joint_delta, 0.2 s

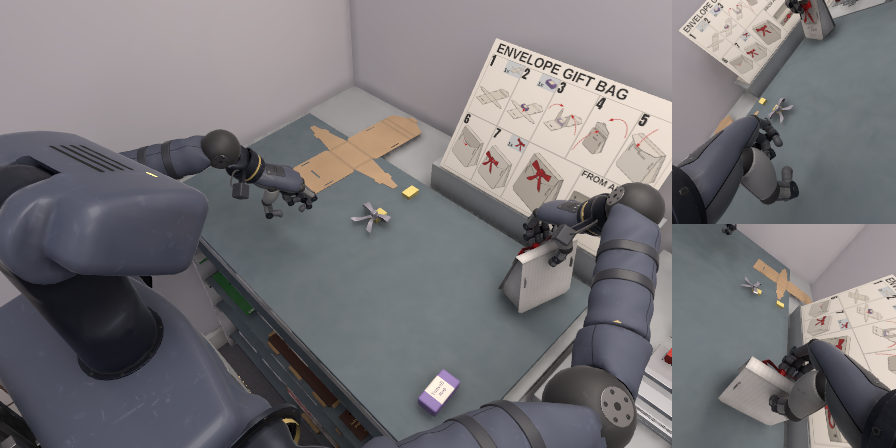R joints 75 27 -60 50 93 -74 -51, 689 -178 935, 0 1 -100, 39 92 1, 37, tips 15 20 124, 21 73 125, 4 70 125, -13 70 122, -28 69 109. L joints 33 71 -36 120 70 -59 9, 478 282 901, 0 0 -100, -85 53 0, 20, tips 17 -23 106, 17 -71 108, 7 -44 74, -10 -40 66, -21 -39 59. Torso joints 658. Base. Camera 32 -340 1652, 47 51 -72, 68 -73 -7

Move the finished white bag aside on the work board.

R497498500496497504493485t501511498i500492499m500499500r500498499l500500500 L499501500500500501500500t500500500i500500500m500500500r500500500l500500500 B500500500
